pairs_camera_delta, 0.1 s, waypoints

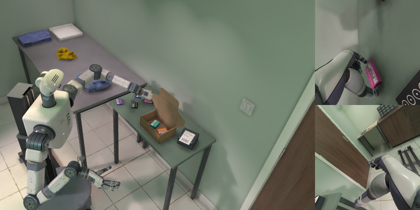R -241 389 1504, 81 -4 59, 49 60 -63, 96, tips 15 -12 123, 21 106 124, 4 106 125, -13 107 122, -28 104 102. L -73 -40 2259, 7 27 96, -97 -22 13, 55, tips 15 1 124, 15 -94 126, 6 -44 74, -10 -40 66, -21 -39 59. Base. Camera 2242, 9 -76 -64

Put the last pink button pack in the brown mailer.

R: position x=+0 y=+0 z=+0 | L: position x=-1 y=+5 z=+4 rotation rx=-0.1 ry=+0.4 rz=+0.4 grip=-7 thumb thumb_x=+0 thumb_y=-6 thumb_z=+0 index index_x=+0 index_y=+4 index_z=+0 middle middle_x=+0 middle_y=+0 middle_z=+0 ring ring_x=+0 ring_y=+0 ring_z=+0 little little_x=+0 little_y=+0 little_z=+0 | base forward=+0 left=+0 turn_left=+0.0
